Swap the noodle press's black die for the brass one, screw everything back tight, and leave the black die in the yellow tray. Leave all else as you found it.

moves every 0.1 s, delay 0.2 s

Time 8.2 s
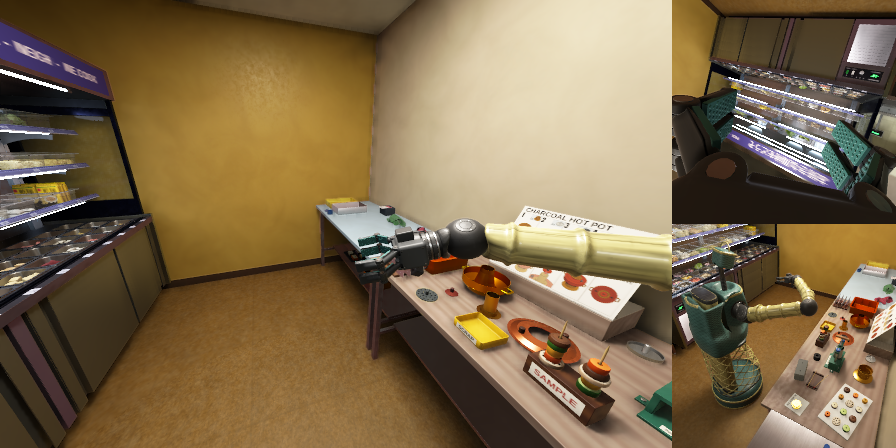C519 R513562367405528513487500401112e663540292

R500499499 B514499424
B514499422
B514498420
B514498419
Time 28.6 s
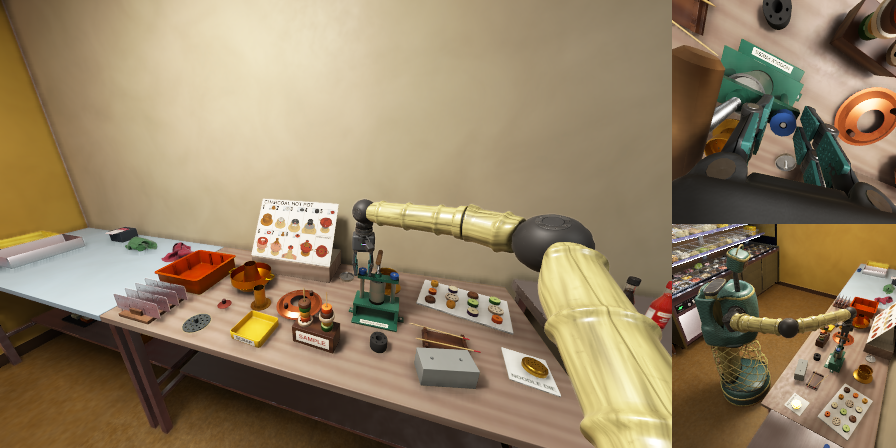C519 R524611440500600500405500531038e603543349

R500500500500551501500
R500499500501551500500e495490498
R499499500501551500500
R499500499501551500500e494489498
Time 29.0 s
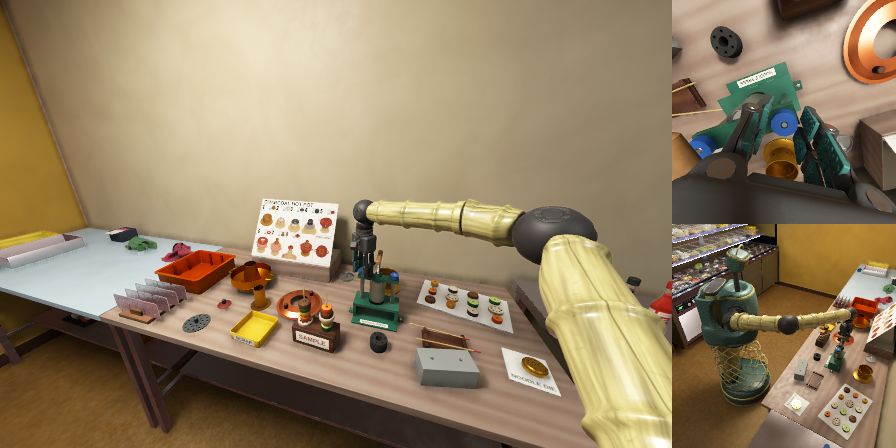C519 R524612440500600500446500584038e601539349

R499499500500551500500
R500500500500551500500e493488497
R500500500501551500500
R500499499501551500500e493487497
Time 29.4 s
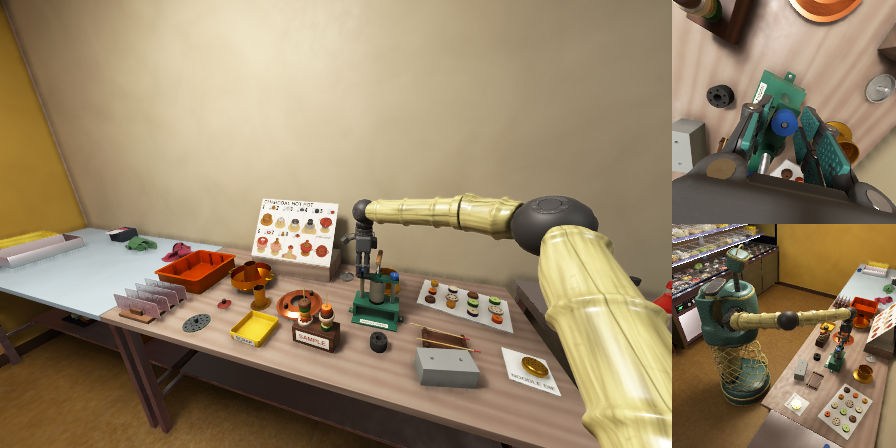C519 R524612441500600500531500595038e598533347

R499499499500551500500
R500499500500553501500e491487496
R500500500501553500500
R500499500501553500500e489486496
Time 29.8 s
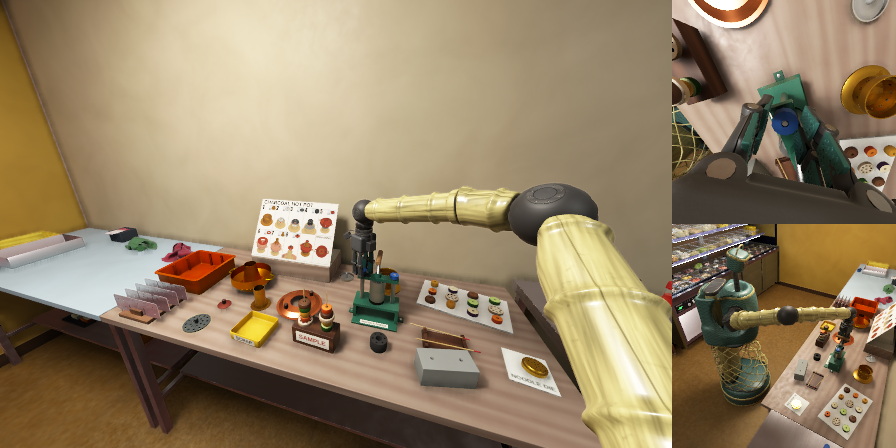C519 R524612440500600500585500553038e595529346

R499499500501554500500
R499499500500554500500e487486496
R499499500501553500500
R500500500501553500500
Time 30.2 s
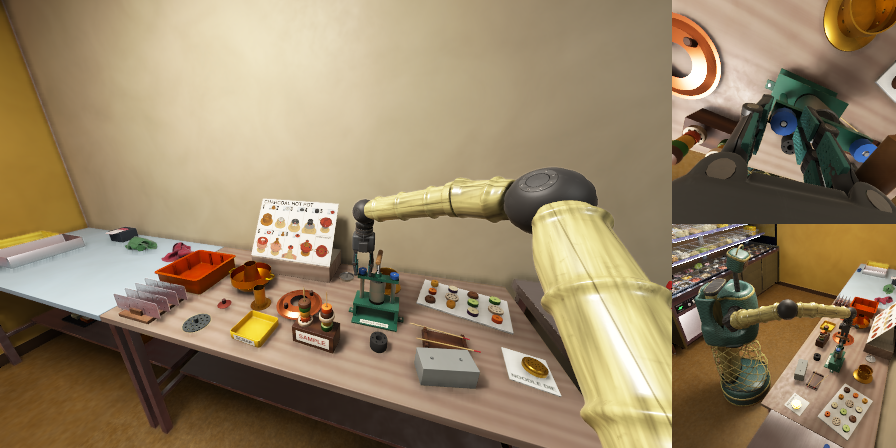C519 R524612440500600500596500473038e590522344

R500499499501553501500e484485495
R500499499501555501500
R500499500500556500500e480486495
R499499500500557500500
